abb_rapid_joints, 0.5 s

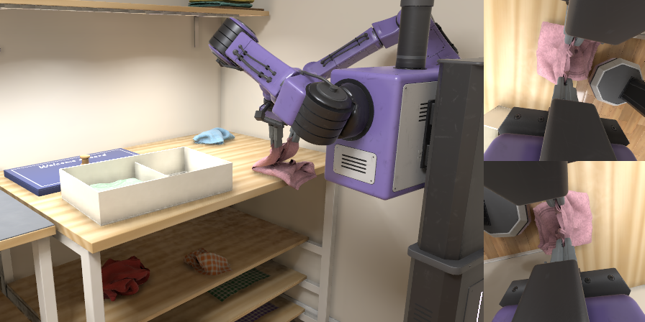R joints 137 23 28 98 -17 -50 -60, 545 -139 115, 10 26 -96, 98 15 14, 4. L joints 119 9 58 86 -45 -61 -1, 533 -51 114, 16 -22 -96, -98 -14 -13, 4. Torso joints 687. Base. Camera -546 905 455, 77 -58 -27, -60 -80 1
T_ROB_R: MoveAbsJ [136.9,22.6,27.9,97.6,-16.8,-50.3,-59.5], vmax, fine, tool0;
T_ROB_R: g_MoveTo 4.5;
T_ROB_L: MoveAbsJ [118.5,8.6,57.7,86.4,-44.5,-61.0,-1.5], vmax, fine, tool0;
T_ROB_L: g_MoveTo 4.3;
Set_torso [687.4];
Set_base [0.0,0.0,0.0];

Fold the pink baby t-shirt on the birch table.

T_ROB_R: MoveAbsJ [138.1,23.6,26.6,101.1,-19.3,-46.2,-60.2], vmax, fine, tool0;
T_ROB_R: g_MoveTo 0.0;
T_ROB_L: MoveAbsJ [119.5,7.6,56.4,88.9,-47.4,-57.9,0.9], vmax, fine, tool0;
T_ROB_L: g_MoveTo 5.4;
Set_base [0.1,0.0,0.0];
